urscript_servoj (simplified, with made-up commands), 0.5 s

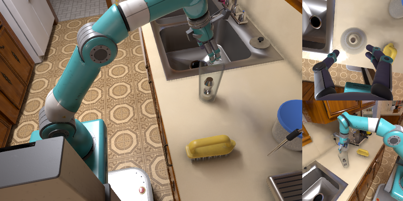R joints 78 35 47 -29 97 61, 168 -510 234, 6 -31 -95, -98 -21 0, 60, tips 0 -38 122, 10 36 124, -10 37 124. Torso joints 554. Camera -361 -289 678, 64 -2 -77, -15 -98 -10
servoj([1.3603, 0.6057, 0.8120, -0.5129, 1.6845, 1.0632])
rq_move(110)
set_thumb([0.000, -0.038, 0.122])
set_index([0.010, 0.036, 0.124])
set_middle([-0.010, 0.037, 0.124])
set_torso([0.554])

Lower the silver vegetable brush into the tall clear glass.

servoj([1.3577, 0.3388, 1.0885, -0.4882, 1.6167, 1.0941])
rq_move(1)
set_thumb([0.000, -0.064, 0.122])
set_index([0.010, 0.063, 0.123])
set_middle([-0.010, 0.063, 0.123])
